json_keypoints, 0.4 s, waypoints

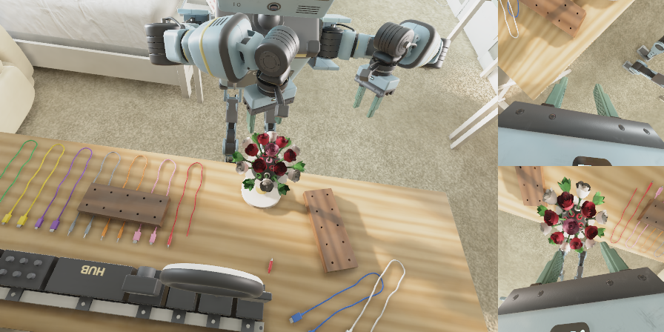R 523 -37 361, 1 1 -100, 38 -93 -1, 70. L 402 298 293, 26 0 -97, -88 -41 -23, 49. Base. Camera 961 -135 880, -51 8 -86, 5 100 7
{"right": {"points": [522.3, -38.0, 481.4, 506.2, 4.9, 361.7, 540.4, -78.5, 361.1]}, "left": {"points": [371.3, 298.4, 409.1, 371.5, 283.7, 285.1, 432.8, 312.1, 301.3]}, "base": [0.0, 0.0, 0.000]}

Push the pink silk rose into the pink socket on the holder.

{"right": {"points": [492.0, -75.9, 541.4, 474.4, -33.8, 421.6, 508.6, -117.1, 421.2]}, "left": {"points": [370.2, 298.3, 409.6, 370.4, 283.7, 285.6, 431.7, 312.1, 301.7]}, "base": [0.7, 0.4, 0.000]}
